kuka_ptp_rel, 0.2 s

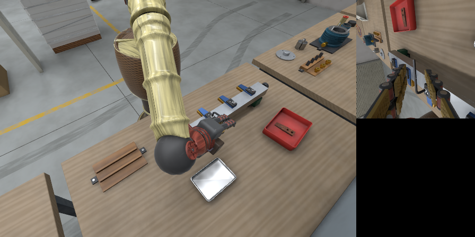R joints 42 57 14 47 42 99 -38, 650 -316 1043, 9 81 -58, -17 -56 -81, 36. Torso joints 273. Base. Camera 720 -650 1501, -37 48 -80, 81 59 -3

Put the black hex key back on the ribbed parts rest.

PTP_REL {A1 0.33, A2 2.44, A3 -0.64, A4 -1.68, A5 1.83, A6 2.55, A7 -0.41}
